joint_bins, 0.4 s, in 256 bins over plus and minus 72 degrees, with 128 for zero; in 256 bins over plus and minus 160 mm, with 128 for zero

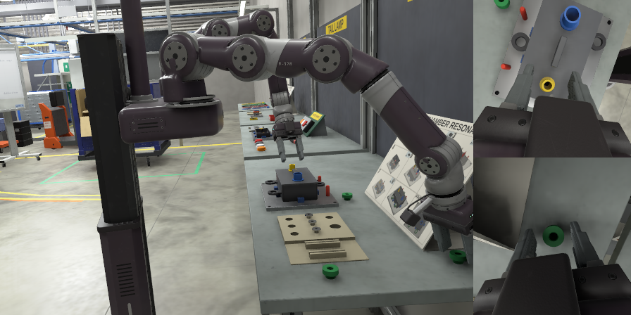R joints 36 96 -13 59 -147 -29 104, 556 -471 28, 34 9 -94, 22 -98 -1, 52. L joints 9 57 11 104 -114 -35 15, 419 129 123, -2 -53 -85, -100 4 0, 53. Torso joints 887. Base. Camera -23 -1097 410, 19 96 -21, 98 -21 -7

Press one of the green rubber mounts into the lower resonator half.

128 129 128 126 127 127 129 58 128 128 128 128 128 128 128 144 128 128 128 128
